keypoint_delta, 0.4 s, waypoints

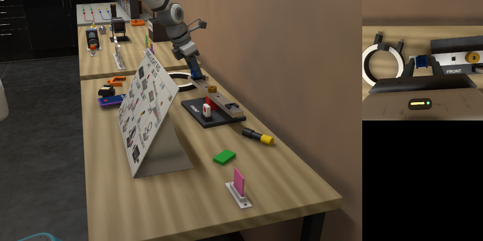R 45 400 1210, 37 92 14, 35 0 -94, 42. Base. Camera 1220, -1 44 90, 100 2 0

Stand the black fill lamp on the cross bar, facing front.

R494486499500500499500500499 B500500500
